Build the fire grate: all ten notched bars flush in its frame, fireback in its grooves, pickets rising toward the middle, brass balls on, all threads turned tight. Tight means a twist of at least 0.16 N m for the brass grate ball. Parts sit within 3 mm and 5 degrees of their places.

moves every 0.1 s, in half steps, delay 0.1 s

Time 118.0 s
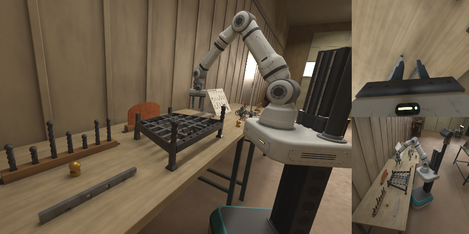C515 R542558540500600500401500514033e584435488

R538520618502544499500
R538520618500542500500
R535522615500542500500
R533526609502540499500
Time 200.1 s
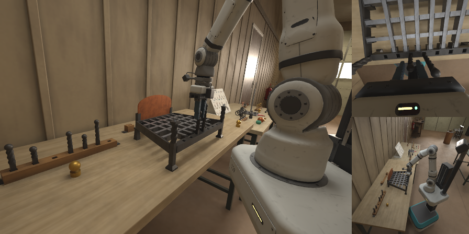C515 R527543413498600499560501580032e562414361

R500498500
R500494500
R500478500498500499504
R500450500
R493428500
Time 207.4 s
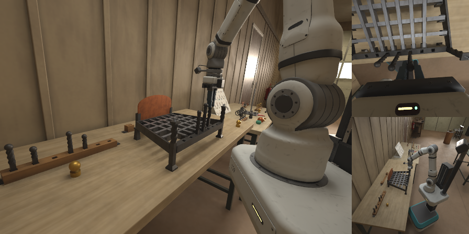C515 R542534433501600501560499580017e566415366

R500508500
R500510500500500503500
R500510500
R500510500
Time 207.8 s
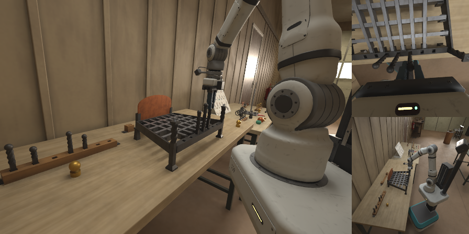C515 R542536433499600501560500580017e566415367

R500510500
R500510500
R498512499
R498510499
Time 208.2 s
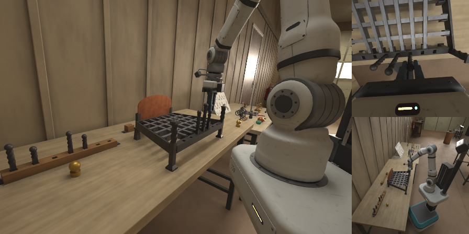C515 R542539433500600501560499580017e565416369

R498510499
R500510500
R501512498
R501512498
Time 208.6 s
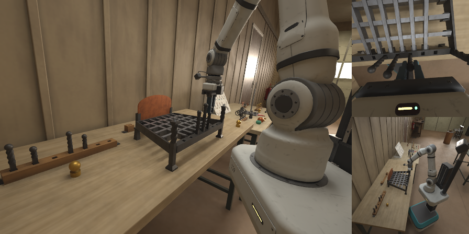C515 R542541433499600501560499580017e564416370

R500510500
hold
hold
R500498500
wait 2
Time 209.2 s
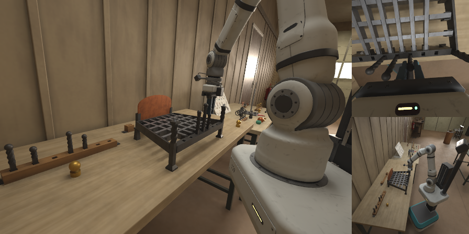C515 R542542433499600501560500580017e564417371

hold
R500500500500500500514
hold
hold
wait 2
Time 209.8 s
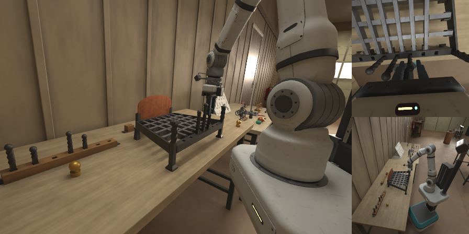C515 R542542433499600501560500580031e564417371

hold
hold
R500498500
R498486499
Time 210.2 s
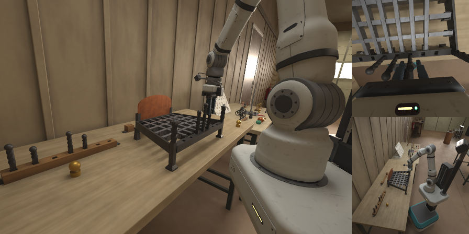C515 R542542433499600501560500580031e564417371

R498462499
R498438499500500500504
R492418497
R476416492
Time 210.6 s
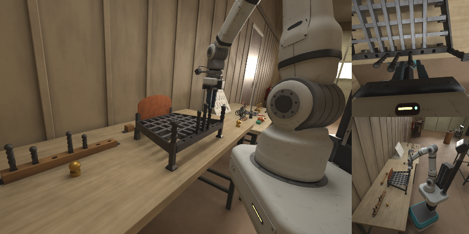C515 R542530433499600501560500580032e567414363

R447438481
R419468472
R400494465498500499500
R389512459
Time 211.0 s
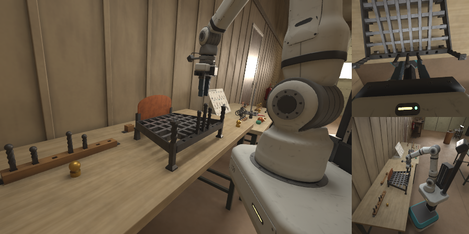C515 R526522427500600501561499580035e565413358

R386524457
R384528459
R384528459
R383528458
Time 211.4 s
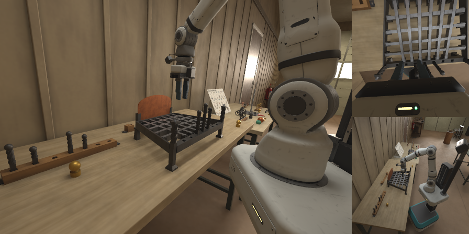C515 R502527418500600501561499580035e555416362

R384530456
R384530456
R383528458
R383528458
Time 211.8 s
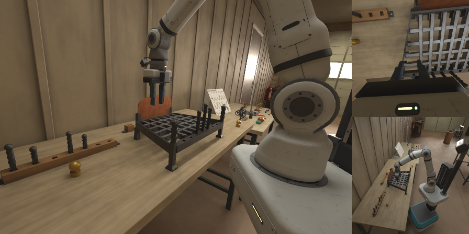C515 R478532409500600500561499580035e541420365

R384530459
R384530459
R383530458
R383528458
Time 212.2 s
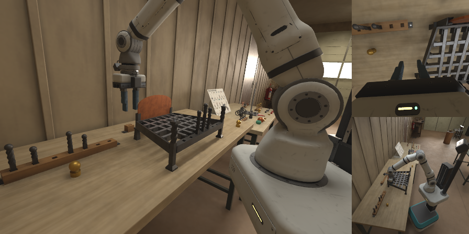C515 R453538400500600500561500580035e524429366

R383530458
R383530458
R383530458
R389532459
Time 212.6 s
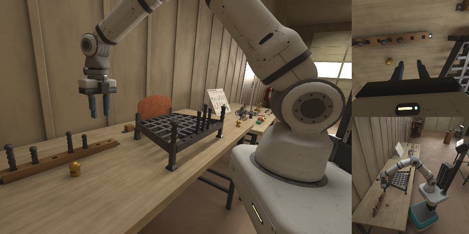C515 R429544391500600500560500580035e507441365

R400540465
R419552472
R448564483
R474566491
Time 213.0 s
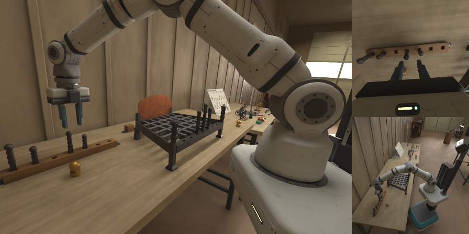C515 R412554384500600500560500580035e494456363

R491556499
R500540500
R502522501
R502510501500500500464
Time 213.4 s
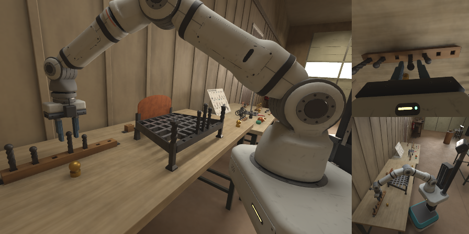C515 R411563384500600500560500580035e491460364

hold
R500500500
hold
hold
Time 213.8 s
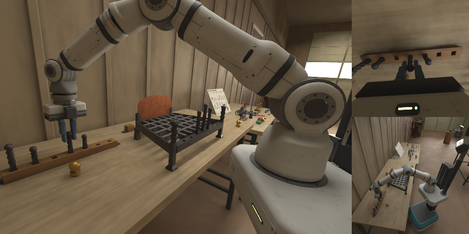C515 R411563384500600500560500580018e491461364

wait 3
R500494500
R500486500
R502464501
R504440501
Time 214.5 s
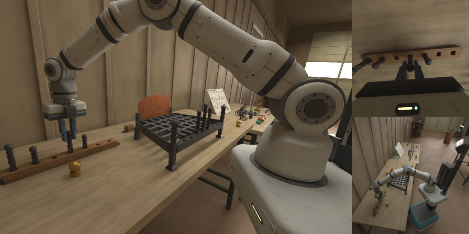C515 R411561384500600500560500580017e492459363

R518414503
R535400506
R559408510
R581426514
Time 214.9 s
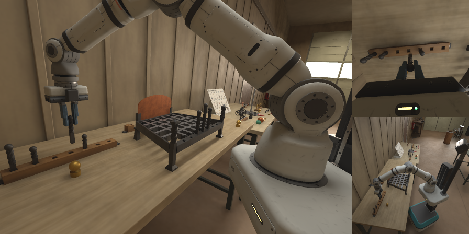C515 R416544385499600500560500580017e501447363

R603454518
R618476521
R625490521
R627492522
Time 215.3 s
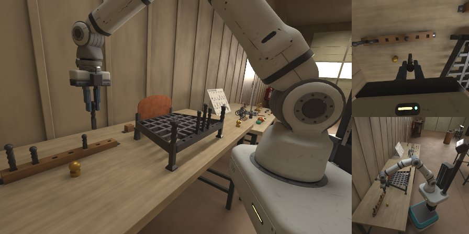C515 R438535389499600500560500580017e518431362

R628492521
R628492521
R625492521
R625494521
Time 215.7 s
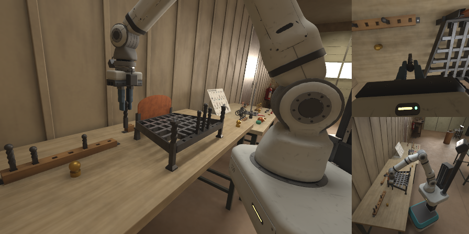C515 R465534393499600500560500580017e536421361

R627494522
R627494522498500499500
R625494521
R624496523
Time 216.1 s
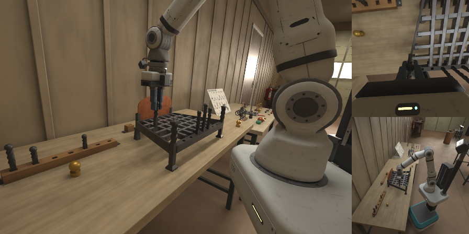C515 R491533398499600499561501580017e554415357

R620500522
R611508521
R581524514
R549538508
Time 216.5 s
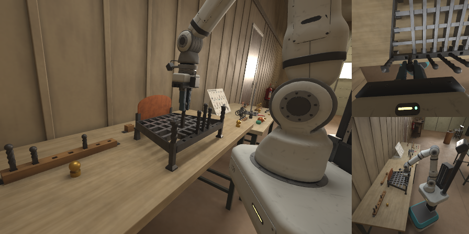C515 R515534402499600499561501579017e564413353

R521532505
R508518503
hold
hold
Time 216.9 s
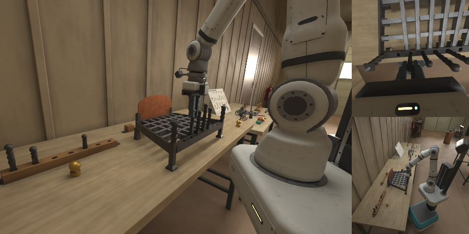C515 R520540403500600500560500580017e562413355

hold
R498502499
R498504499
R497508500
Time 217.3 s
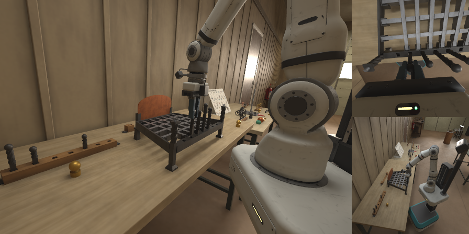C515 R520540403500600500561500580017e562413356

R497510500
R498510499
R500510500
R501510498
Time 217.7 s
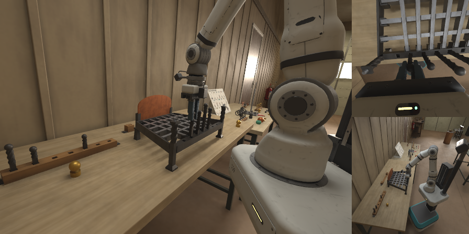C515 R519543403500600500561500580017e560414357

R500510500
R500510500
R500512500
R500512500
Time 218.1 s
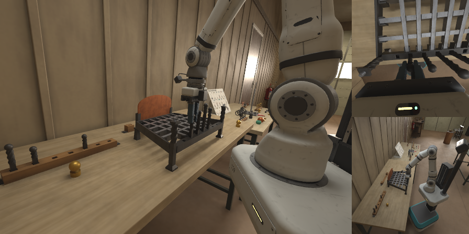C515 R519545403500600500561500580017e559414359

R500510500
R500510500
R500510500
R500510500
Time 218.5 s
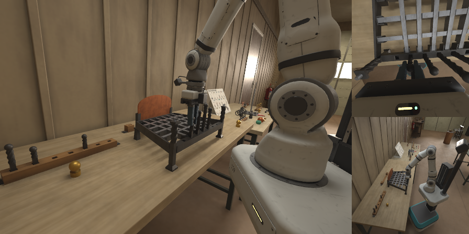C515 R519548403500600500561500580017e557415361

R500510500
R500508500
hold
hold
R500500500
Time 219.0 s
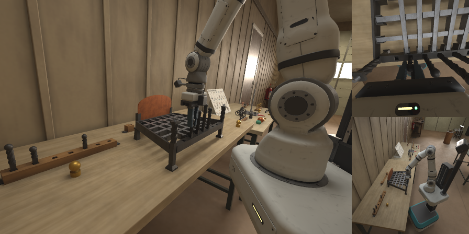C515 R519549403500600500561500580017e556415362

hold
hold
hold
R500500500500500500514
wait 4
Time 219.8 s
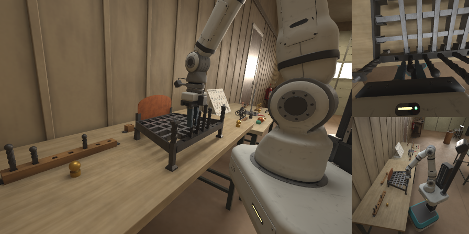C515 R519549403500600500561500580031e557415362

hold
hold
R500496500
R500486500500500500504
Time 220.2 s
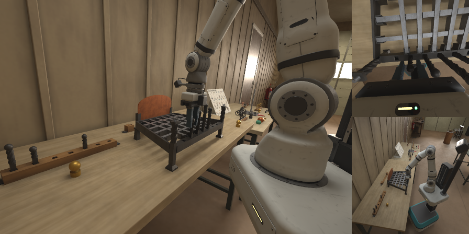C515 R519549403500600500561500580031e557415362

R500460500
R496436499
R484426496
R464432489
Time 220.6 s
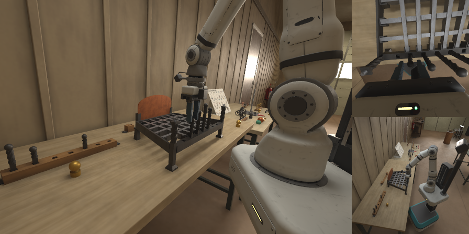C515 R519539403500600500561500580035e563413354

R433460477
R407490465
R389512459
R383520458
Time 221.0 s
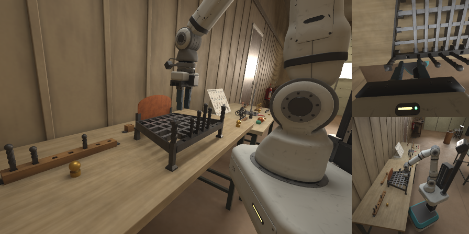C515 R503532397500600500561500580035e558414354

R381522456
R381520456
R379520455
R379522455
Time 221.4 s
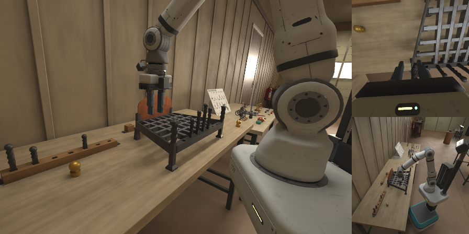C515 R478536388501600500561500580035e541419357

R379522455
R381522456
R381522456
R379522455502500501500
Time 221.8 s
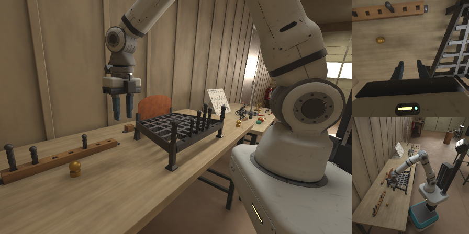C515 R453540378501600499561500580035e523427357

R379522455
R379522455
R380522458
R380524458
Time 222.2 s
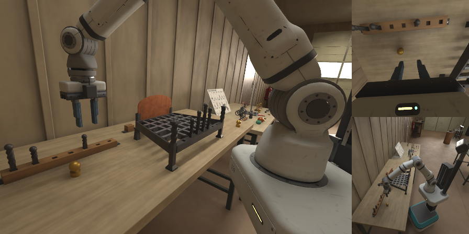C515 R428544369501600500560499580035e505440354

R378524457
R381524456
R384526459
R394530463
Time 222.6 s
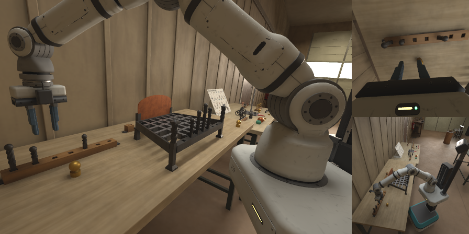C515 R404548360501600500560499580035e488461350

R419542472
R447554481
R474554491
R491548499
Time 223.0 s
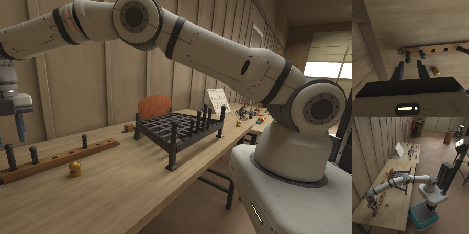C515 R389557354501600500560499580035e479481348

R499530502
R502514501499500502464
R500506500
hold
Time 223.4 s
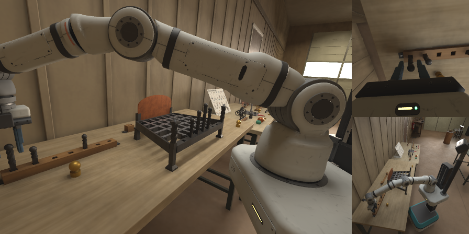C515 R388563354500600500560500580035e478483348

R500500500
hold
hold
hold
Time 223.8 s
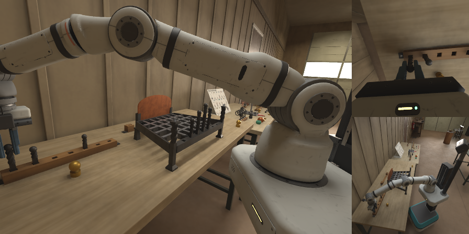C515 R388563354500600499560500580017e478483349

hold
R500494500
R500486500
R502460501
R503434502
R511406505
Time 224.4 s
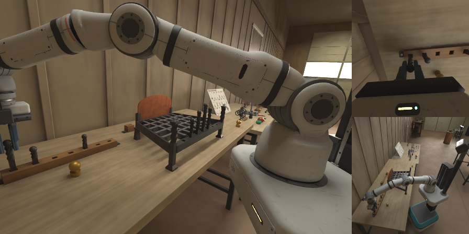C515 R388556354500600499560500580017e480479349

R523394512
R547402524
R569424537
R590450550
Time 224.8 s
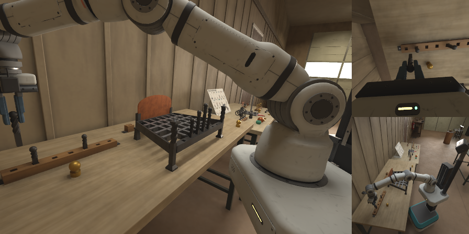C515 R397537359499600500560501580017e488461351

R606466559
R613476559
R613476559
R612478561
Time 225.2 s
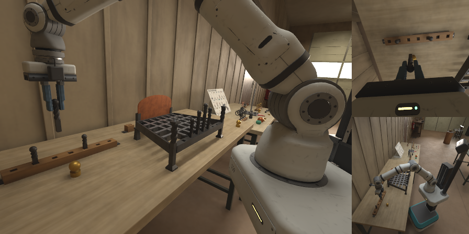C515 R420531371499600499560501580017e506440355

R610476562
R612476561
R612478561
R612478561
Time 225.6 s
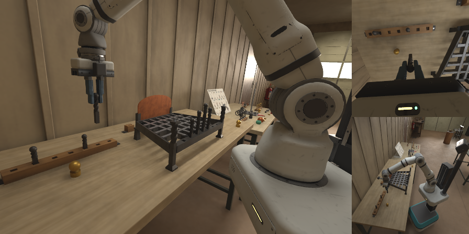C515 R443527384499600500560501580017e523427359

R609478561
R609476561
R609478561
R610478562
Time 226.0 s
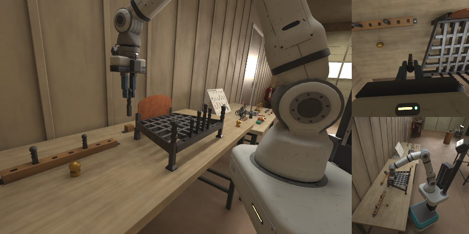C515 R466522397499600500560501580017e540419360

R610478562
R609476561
R609476561
R610478562
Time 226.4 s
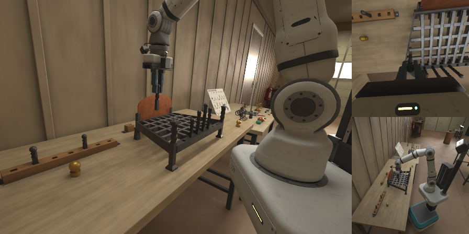C515 R490518410499600500560501580017e554415358

R609478564
R609478564
R608476563
R609476564
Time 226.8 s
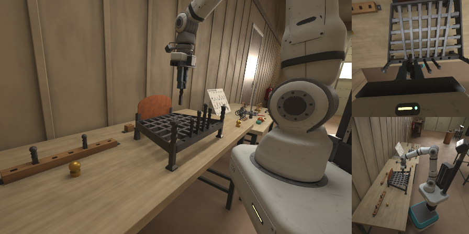C515 R513513422499600500560501580017e564413356

R609478564
R609482564
R606490561
R594516555
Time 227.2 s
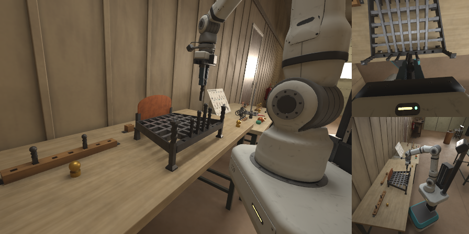C515 R536510435499600500560500580017e568413356

R576546545
R551582532
R532606521
R516608512
